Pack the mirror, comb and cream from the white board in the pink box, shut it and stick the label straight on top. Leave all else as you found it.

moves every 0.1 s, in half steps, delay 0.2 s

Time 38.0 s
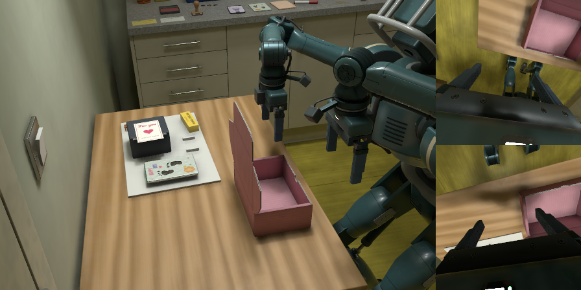C532 R528658517499600499519500402110e538615591 L558640444501600500480501598110e616596398

hold
B500498502
B501493508
B503486515
B505480522
B506475528
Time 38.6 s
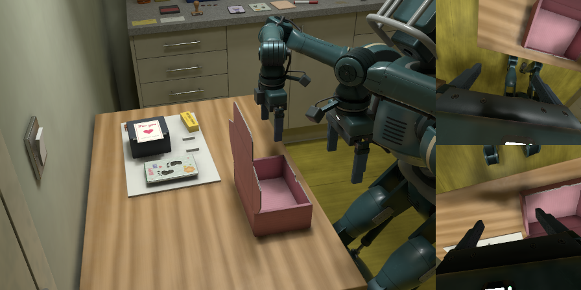C532 R527658517499600499520500402110e537615591 L558640445501600500479500598110e616596399

B507471532
B507468535
B508466537
B508466538
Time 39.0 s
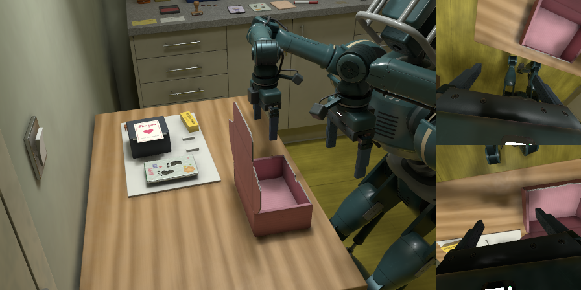C532 R523658519499600499529500404110e527615593 L560640449501600500470500596110e621596408

B507468536
B506472532
B506476527
B505481521
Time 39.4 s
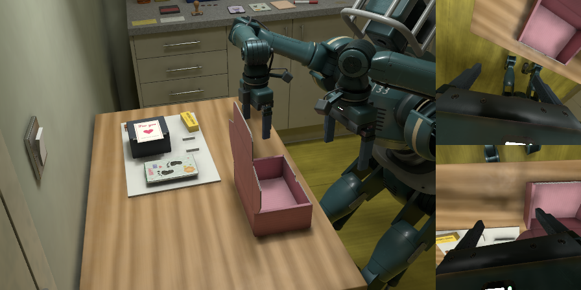C532 R517658520500600499539500408110e513615594 L561640455501600500460500592110e627596421

B503487514
B501494507
hold
hold
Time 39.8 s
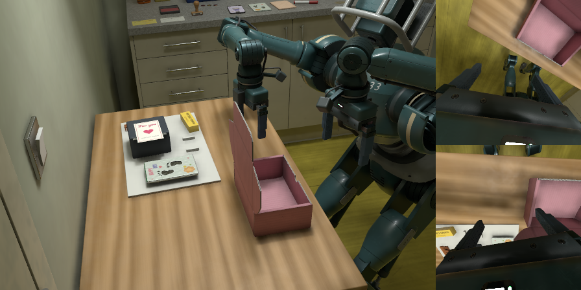C532 R514658521500600499544499410110e504615594 L562640458501600500455501589110e630596429

hold
hold
R501502512 L501504487
R503506528500502500500 L504508468
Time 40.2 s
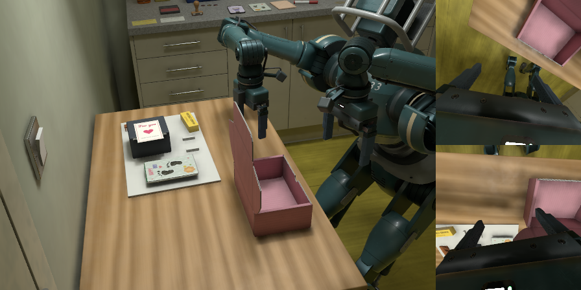C532 R514658520500600499544499410110e504615594 L562640458501600500455501589110e630596429

R501510549500504500500 L507516442
R494512564500506500500 L508522421
R477514568500508500500 L510528400
R456512566502508499500 L511530387
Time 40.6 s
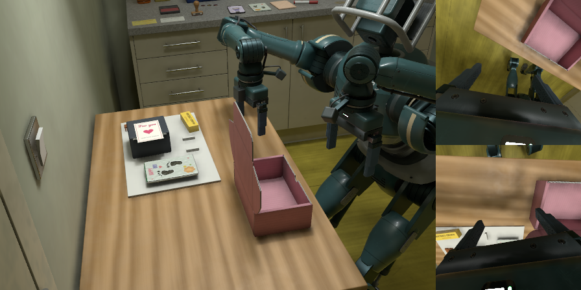C532 R514659528499600499543499410110e504617600 L563642449501600500455500589110e632600427

R428510548502508499500 L511528394
R406506527502508499500e502512522 L510524408
R397508503502508499500e496506493 L507518434
R398510482500508500500e491504467 L504512460
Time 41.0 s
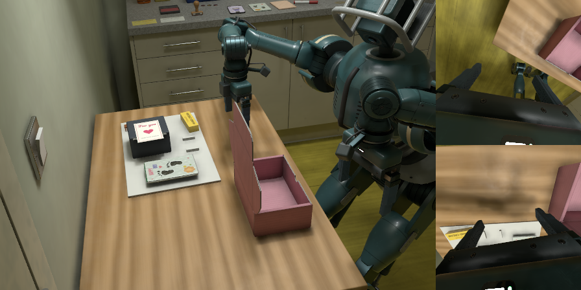C532 R502662540500600499537500407110e505621613 L565648426501600501455500589110e637611421

R402516458500508500500 L501504481
R405518439501508502500 L500500494
R410522427501508502500
R415522423501508502500
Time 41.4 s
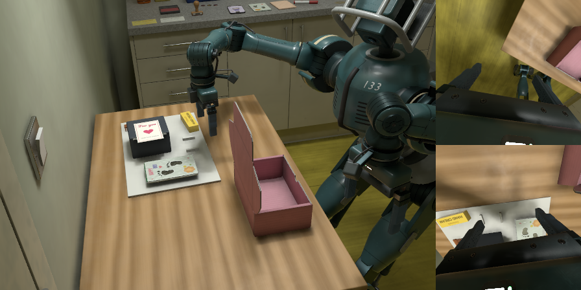C532 R480664535501600500531500405110e503623607 L566651419501600500455500589110e639614420

R425520429501508502500
R436516441499506502500
R456512458499504502500
R472508472
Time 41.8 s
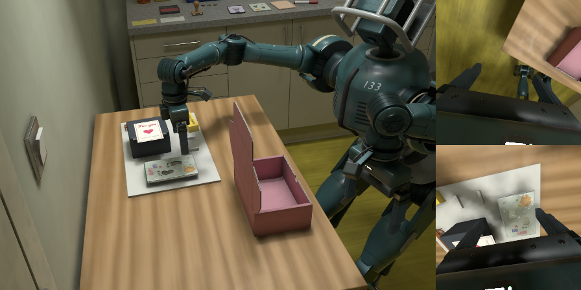C532 R462669520501600500525500403110e502625584 L566651419501600500455501589110e639614420

R487504483501502502500
hold
hold
hold
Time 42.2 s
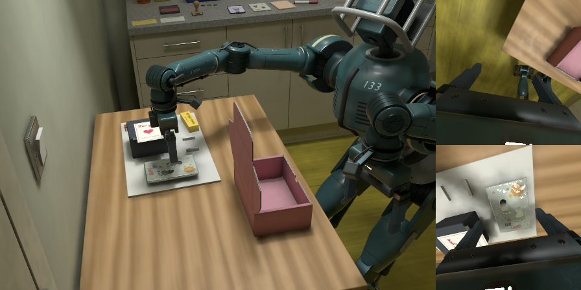C532 R457670515501600500524500403110e504627572 L566651419501600500455501589110e639614420

hold
hold
R499498498
hold
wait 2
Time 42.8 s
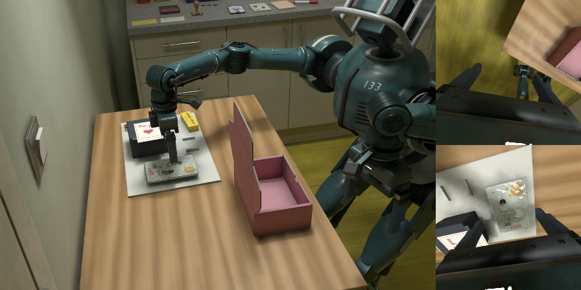C532 R457670515500600500523500403110e504627571 L566651419501600500455501589110e639614420

R502508499
R504518499
R506534498
R507544496500502500500
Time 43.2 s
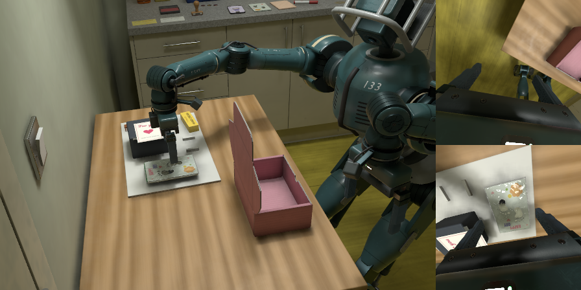C532 R457671514500600500524500403110e504627571 L566651419501600500455501589110e639614420

R508548498
R506544498
R502538499
R500530500
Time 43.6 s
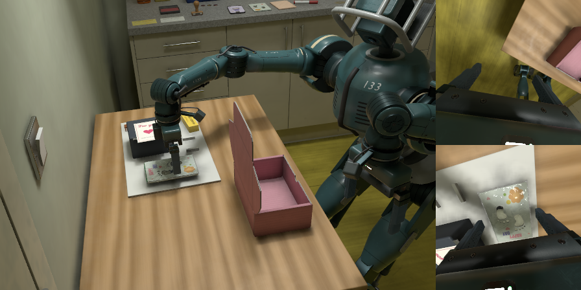C532 R459680514500600500523500403110e503631574 L566651419501600500455501589110e639614420

R500522500
R500512500
R500504500
R500502500
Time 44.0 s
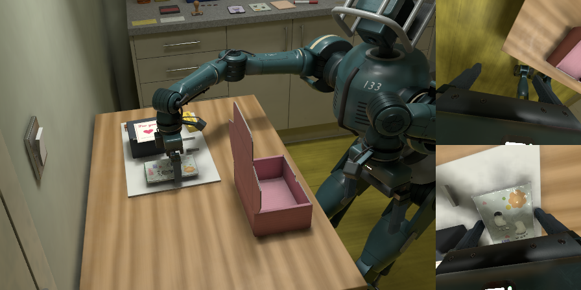C532 R459686514500600500523500403110e502634575 L566651419501600500455501589110e639614420

hold
R500500500500500500493
hold
hold
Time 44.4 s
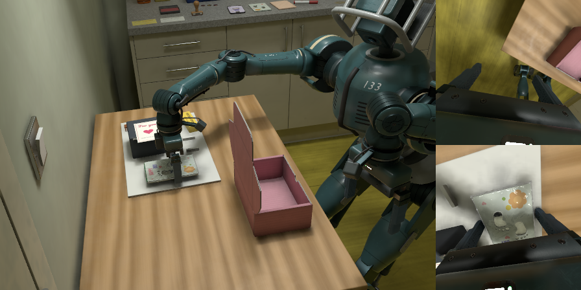C532 R459687514500600500523500403110e502635575 L566651419501600500455501589110e639614420

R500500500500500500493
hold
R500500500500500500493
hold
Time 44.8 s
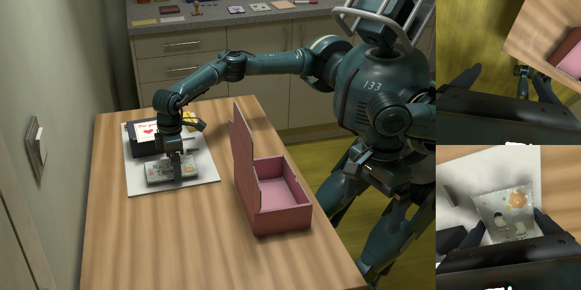C532 R459687514500600500523500403099e502635575 L566651419501600500455501589110e639614420

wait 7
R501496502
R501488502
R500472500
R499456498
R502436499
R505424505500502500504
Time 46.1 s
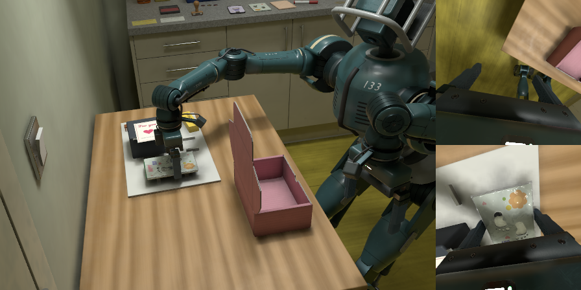C532 R459683514500600500523500403099e502633575 L566651419501600500455501589110e639614420

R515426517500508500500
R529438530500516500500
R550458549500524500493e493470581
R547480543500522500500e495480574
